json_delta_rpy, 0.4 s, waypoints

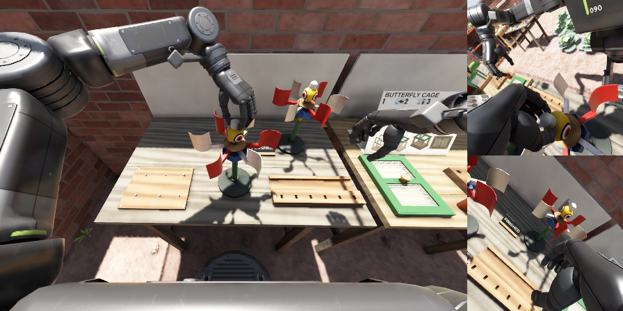R 343 -337 321, -1 0 -100, 99 16 -1, 46, tips 15 16 124, 20 77 125, 4 77 125, -13 78 122, -28 80 109. L 429 -6 332, -5 0 -100, 56 83 -3, 24, tips 15 -28 124, 21 -66 126, 4 -66 125, -12 -67 121, -28 -69 110. Base. Head 0 50. Camera 69 -2 616, 64 0 -77, 0 -100 0

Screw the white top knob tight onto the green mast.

{"right": {"position": {"x": -0.3, "y": 0.4, "z": 0.3}, "rotation": {"roll": 0.5, "pitch": -0.2, "yaw": 0.0}, "grip": 0.47, "thumb": {"thumb_x": 0.1, "thumb_y": -0.7, "thumb_z": 0.0}, "index": {"index_x": 0.0, "index_y": 0.1, "index_z": 0.0}, "middle": {"middle_x": 0.0, "middle_y": -0.5, "middle_z": 0.0}, "ring": {"ring_x": 0.0, "ring_y": -0.2, "ring_z": 0.0}, "little": {"little_x": -0.9, "little_y": -0.7, "little_z": 0.1}}, "left": {"position": {"x": 0.1, "y": -1.4, "z": -0.4}, "rotation": {"roll": 0.1, "pitch": 0.1, "yaw": -1.1}, "grip": 0.07, "thumb": {"thumb_x": -0.1, "thumb_y": -1.6, "thumb_z": 0.0}, "index": {"index_x": 0.0, "index_y": 2.5, "index_z": -0.2}, "middle": {"middle_x": 0.0, "middle_y": 3.2, "middle_z": 0.1}, "ring": {"ring_x": 0.0, "ring_y": 7.3, "ring_z": 0.0}, "little": {"little_x": 0.0, "little_y": 7.4, "little_z": 0.0}}, "base": {"forward": -0.3, "left": -0.3, "turn_left": 0.0}}
